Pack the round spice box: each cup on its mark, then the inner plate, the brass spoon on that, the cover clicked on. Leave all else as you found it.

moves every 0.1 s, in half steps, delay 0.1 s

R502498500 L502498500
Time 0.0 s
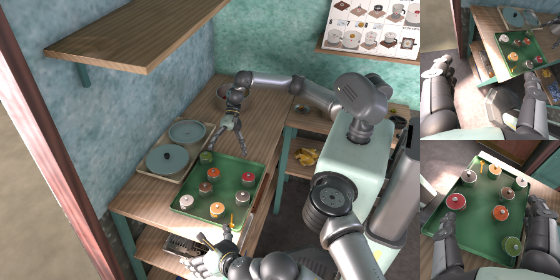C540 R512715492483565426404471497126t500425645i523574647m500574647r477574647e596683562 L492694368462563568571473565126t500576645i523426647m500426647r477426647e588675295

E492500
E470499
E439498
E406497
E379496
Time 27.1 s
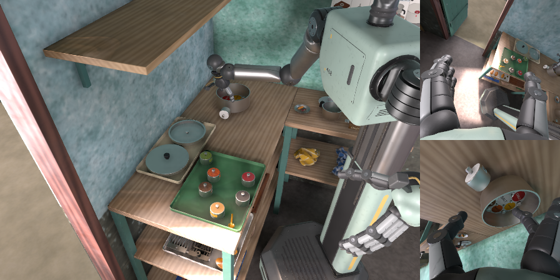C540 R515718601525592532443487581084t500448645i523603629m500549647r477601631e587672567 L564619341428563529515473595126t500576645i523426647m500426647r477426647e684600345

R490522478505468482500
R493524479506468484500
R495526483504466485500
R497528488504466485500
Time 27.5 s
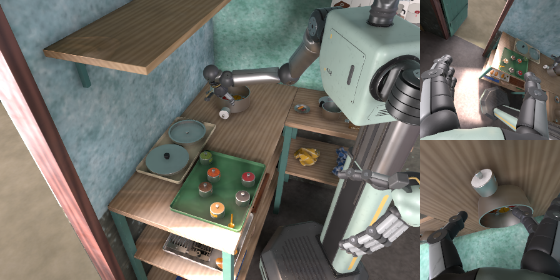C540 R513723596527587542424493565084t500448645i523603629m500549647r477601631e586671567 L564619341428563529515473595126t500576645i523426647m500426647r477426647e684600345

R499528492506468484500
R501528493507470486500
R500522496505476491500
hold
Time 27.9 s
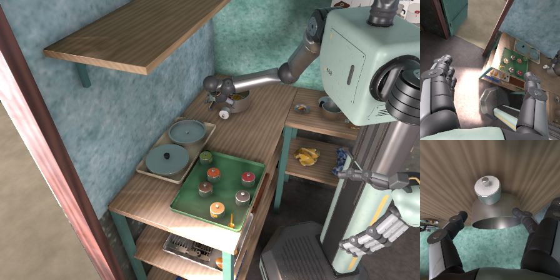C540 R512729594526581552411499545084t500448645i523603629m500549647r477601631e586670568 L564619341428563529515473595126t500576645i523426647m500426647r477426647e684600345

hold
hold
R503500501
hold
R503500501
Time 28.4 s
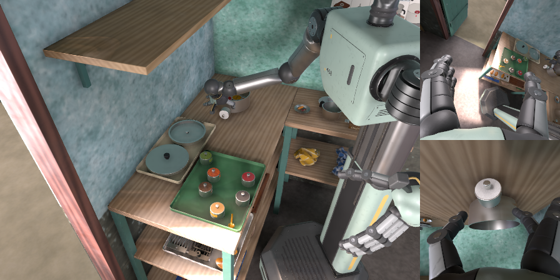C540 R512729594525581553409500542084t500448645i523603629m500549647r477601631e587670568 L564619341428563529515473595126t500576645i523426647m500426647r477426647e684600345

hold
R502500499
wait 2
R501512497499496498500t500502500m500498500r500502498
R500528496499494498500t500505500m500496500
R500542496500494500500
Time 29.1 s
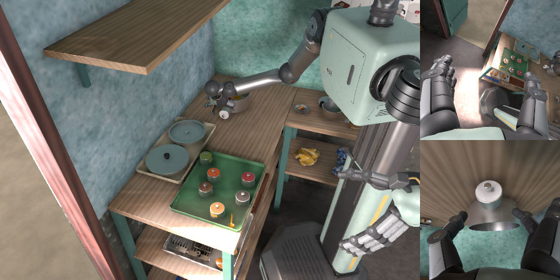C540 R512732594524581553409501541083t500448645i523603629m500549647r477601631e587671568 L564619341428563529515473595126t500576645i523426647m500426647r477426647e684600345

R500546496t500500501m500499500r500502498
R501540497500498500500t500503500i500499501m500494500r500501499
R503530501t500499500i500499500m500499500r500502498
R503516501t500503500m500499500
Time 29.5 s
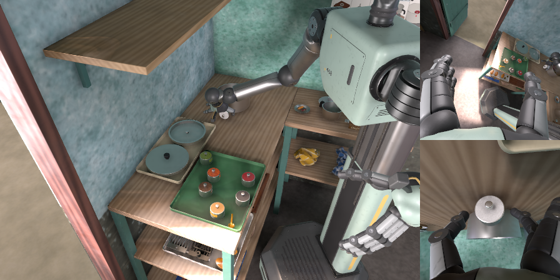C540 R512741593523581554408501539075t500451645i523602630m500544647r477600632e585672565 L564619341428563529515473595126t500576645i523426647m500426647r477426647e684600345

Rt500503500m500496500r500502498
Rt500502500i500504496m500501500r500504496
Rt500501500i500504496m500499500r500503497
Rt500503500i500504496m500496500
Rt500504500
Rm500495500
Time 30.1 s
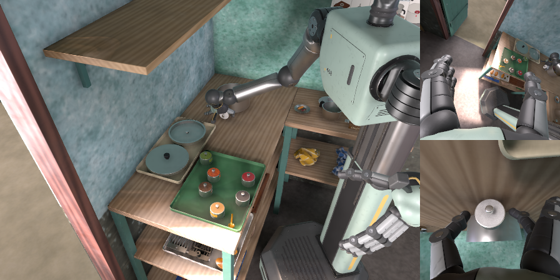C540 R512742593523581554408500539072t500453645i523599633m500543647r477599632e585673565 L564619341428563529515473595126t500576645i523426647m500426647r477426647e684600345

Rt500504500m500495500
Rt500505500m500495500
Rm500495500
Rt500505500m500495500
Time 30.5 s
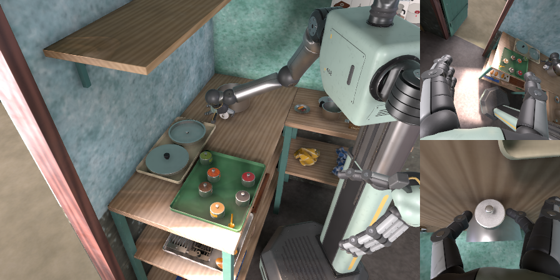C540 R512742593523581554408500539061t500458645i523598633m500537647r477599632e585673565 L564619341428563529515473595126t500576645i523426647m500426647r477426647e684600345

Rt500505500m500495500
Rt500505500m500495500
Rt500501500m500498500
Rt500504499i500503497m500493498r500502498
Rt500507499i500499500m500487497r500498501
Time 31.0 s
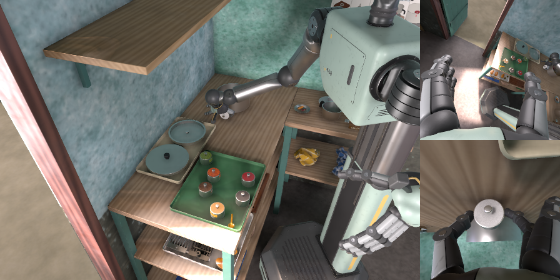C540 R512742593523581554408501539053t500462645i523598633m500533647r477599632e586673565 L564619341428563529515473595126t500576645i523426647m500426647r477426647e684600345

Ri500496503r500495504
Rt500509499i500495504r500494504
Ri500496503r500496503
Rr500498502
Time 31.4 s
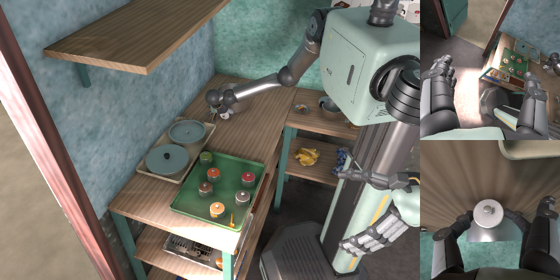C540 R512742593523581554408501539052t500462645i523592638m500531646r477592638e585673565 L564619341428563529515473595126t500576645i523426647m500426647r477426647e684600345

Ri500498501
hold
Rr500499500
Ri500497502r500498501
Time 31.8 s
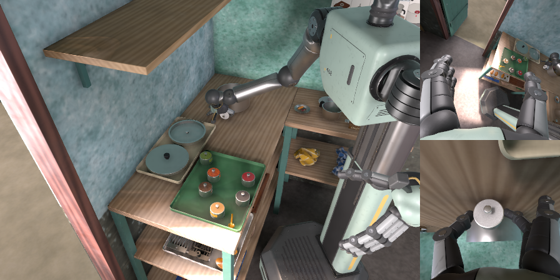C540 R512742593523581554408501539051t500462645i523589640m500531646r477589640e585673565 L564619341428563529515473595126t500576645i523426647m500426647r477426647e684600345

Ri500496502r500497502
Rr500495503
R503496501
R503490501i500497502r500498501
R502482499495502502500i500496502r500499501
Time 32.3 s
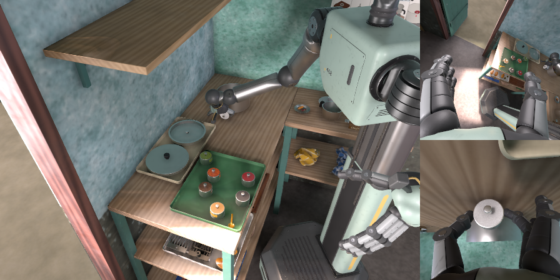C540 R512742593523581554408501539051t500462645i523584642m500531646r477585642e586673565 L564619341428563529515473595126t500576645i523426647m500426647r477426647e684600345

R502474499485506506500
R504470498478510510500
R505468498473512514500i500499500r500503498
R506472493470514516500i500498501r500504497
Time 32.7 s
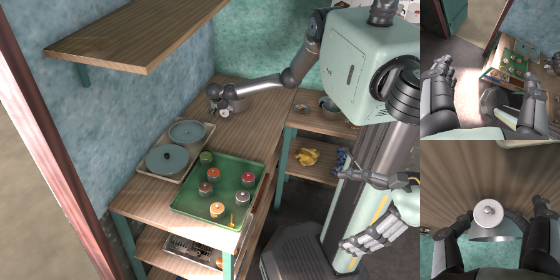C540 R512737592522587545409501542051t500462645i523580644m500531646r477584643e589675562 L564619341428563529515473595126t500576645i523426647m500426647r477426647e684600345

R508474488469514518500
R510478483469514518500i500498501r500501499
R512484482471516517500r500497502
R513490479471516519500
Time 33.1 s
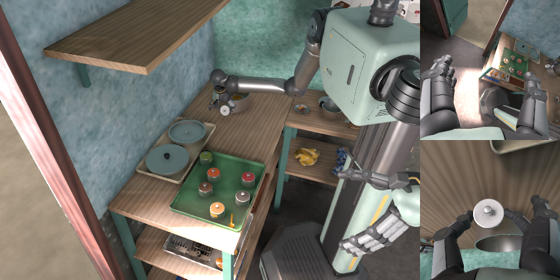C540 R513732589513597522414500551051t500462645i523579645m500531646r477587641e591680550 L564619341428563529515473595126t500576645i523426647m500426647r477426647e684600345

R513492479472514521500
R513494479472514521500
R514496478472514521500r500501499
R514500478473514523500
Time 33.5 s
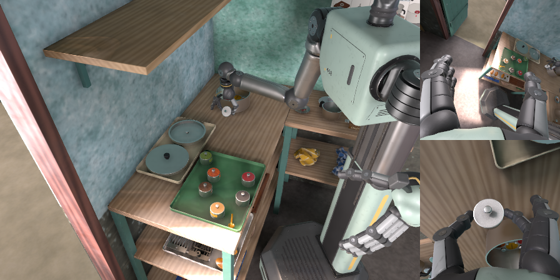C540 R515731584499600499420500561051t500462645i523578645m500531646r477584643e589684534 L564619341428563529515473595126t500576645i523426647m500426647r477426647e684600345

R514502478473514523500
R513504479475516522500r500498501
R513506479476516524500
R514508478476514526500
